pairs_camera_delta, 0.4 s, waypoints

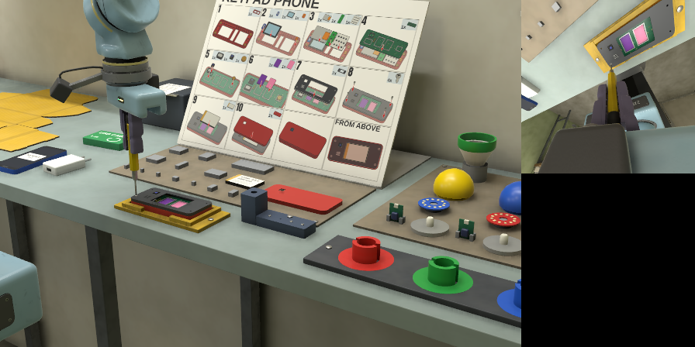R -186 -46 1097, 1 94 33, 57 26 -78, 12. Base. Camera 421, -2 -94 -34

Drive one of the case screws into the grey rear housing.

position x=+6 y=+4 z=+1 rotation rx=+0.8 ry=+51.9 rz=+18.0 grip=-12 | base forward=+0 left=+0 turn_left=+0.0
